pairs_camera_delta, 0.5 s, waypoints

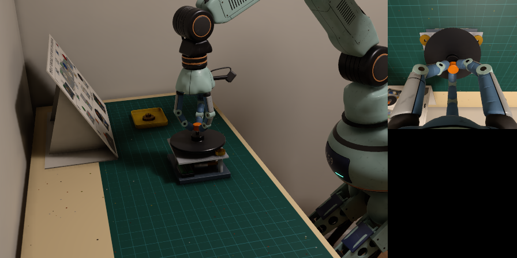R 7 -11 1285, 4 91 40, -29 39 -87, 15, tips 0 -15 146, 15 8 146, -13 8 146. Base. Camera 621, -3 -92 -40

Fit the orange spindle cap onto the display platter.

position x=+0 y=+11 z=+5 grip=-15 thumb thumb_x=+0 thumb_y=+11 thumb_z=-5 index index_x=-16 index_y=-8 index_z=-9 middle middle_x=+15 middle_y=-8 middle_z=-9
